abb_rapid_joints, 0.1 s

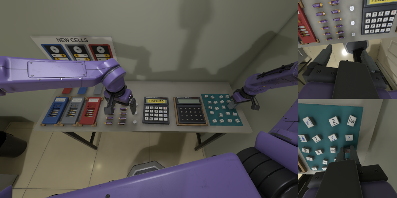R joints 139 46 -28 89 -8 -40 -26, 381 -595 20, 0 0 -100, 1 -100 0, 19. L joints 125 24 61 113 93 80 -157, 408 44 182, 0 0 -100, -50 -87 0, 94. Torso joints 747. Base. Camera 120 -15 649, 55 -12 -83, -21 -98 0
T_ROB_R: MoveAbsJ [139.3,46.1,-27.6,89.4,-8.3,-40.1,-25.9], vmax, fine, tool0;
T_ROB_R: g_MoveTo 19.1;
T_ROB_L: MoveAbsJ [124.7,24.4,61.1,113.1,93.2,80.0,-157.5], vmax, fine, tool0;
T_ROB_L: g_MoveTo 94.0;
Set_torso [747.0];
Set_base [0.0,0.0,0.0];

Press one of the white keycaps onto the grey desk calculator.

T_ROB_R: MoveAbsJ [140.6,45.5,-28.4,89.9,-8.0,-40.7,-25.8], vmax, fine, tool0;
T_ROB_R: g_MoveTo 0.0;
